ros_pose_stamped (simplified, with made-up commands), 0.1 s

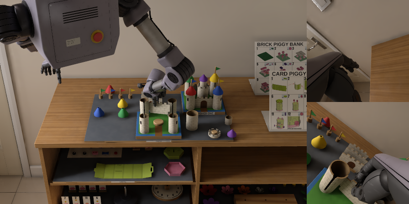R 221 -467 105, -2 2 -100, 82 -57 -3, 0, tips 15 40 124, 21 54 125, 5 52 125, -12 41 59, -27 38 54. L 615 -95 184, 0 0 -100, -100 0 0, 96, tips 15 12 123, 26 -105 124, 5 -106 125, -16 -106 122, -40 -102 103. Base. Camera -1389 497 1251, 74 -44 -52, -51 -86 -1
right_pose: {position: {x: 0.2213, y: -0.4670, z: 0.1052}, orientation: {x: -0.887, y: -0.462, z: 0.007, w: 0.013}}
right_gripper: {position: 0.0000}
right_thumb: {thumb_x: 0.0152, thumb_y: 0.0398, thumb_z: 0.1238}
right_index: {index_x: 0.0211, index_y: 0.0543, index_z: 0.1252}
right_middle: {middle_x: 0.0050, middle_y: 0.0516, middle_z: 0.1252}
right_ring: {ring_x: -0.0115, ring_y: 0.0406, ring_z: 0.0586}
right_little: {little_x: -0.0273, little_y: 0.0385, little_z: 0.0538}
left_pose: {position: {x: 0.6153, y: -0.0954, z: 0.1837}, orientation: {x: 0.707, y: -0.707, z: 0.000, w: 0.000}}
left_gripper: {position: 0.0960}
left_thumb: {thumb_x: 0.0150, thumb_y: 0.0120, thumb_z: 0.1231}
left_index: {index_x: 0.0259, index_y: -0.1054, index_z: 0.1244}
left_middle: {middle_x: 0.0050, middle_y: -0.1062, middle_z: 0.1253}
left_ring: {ring_x: -0.0161, ring_y: -0.1063, ring_z: 0.1217}
left_little: {little_x: -0.0397, little_y: -0.1020, little_z: 0.1032}
base: {forward: 0.0000, left: 0.0000, turn_left: 0.000}

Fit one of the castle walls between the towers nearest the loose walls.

right_pose: {position: {x: 0.2213, y: -0.4672, z: 0.1269}, orientation: {x: -0.887, y: -0.462, z: 0.007, w: 0.012}}
right_thumb: {thumb_x: 0.0162, thumb_y: 0.0524, thumb_z: 0.1192}
right_index: {index_x: 0.0206, index_y: 0.0481, index_z: 0.1229}
right_middle: {middle_x: 0.0050, middle_y: 0.0449, middle_z: 0.1216}
right_ring: {ring_x: -0.0115, ring_y: 0.0412, ring_z: 0.0572}
right_little: {little_x: -0.0272, little_y: 0.0390, little_z: 0.0527}
left_pose: {position: {x: 0.6152, y: -0.0953, z: 0.1836}, orientation: {x: 0.707, y: -0.707, z: 0.000, w: 0.000}}
base: {forward: -0.0001, left: 0.0001, turn_left: 0.000}
